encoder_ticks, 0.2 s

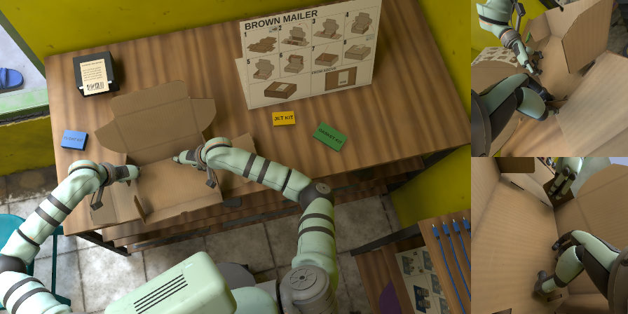R joints 51 33 -54 90 75 -64 12, 489 -32 1, -1 -1 -100, 49 87 -1, 32, tips 12 9 91, 13 70 91, 6 37 62. L joints 44 51 -47 101 93 -64 -25, 481 143 35, 22 4 -98, -12 99 1, 0, tips 9 -28 104, 17 -35 103, 3 -41 104. Torso joints 261. Base. Camera 76 -74 1296, 31 -7 -95, -19 -98 2
2623,2423,1438,3074,2904,1315,2189,32,12,9,91,13,70,91,6,37,62,2554,2629,1516,3194,3104,1322,1762,0,9,-28,104,17,-35,103,3,-41,104,261,0,0,2048

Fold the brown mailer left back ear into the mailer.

2622,2415,1430,3052,2900,1314,2185,37,14,8,92,10,77,95,6,37,62,2544,2620,1510,3191,3072,1332,1796,0,17,-59,89,15,-20,94,5,-31,99,260,0,0,2048
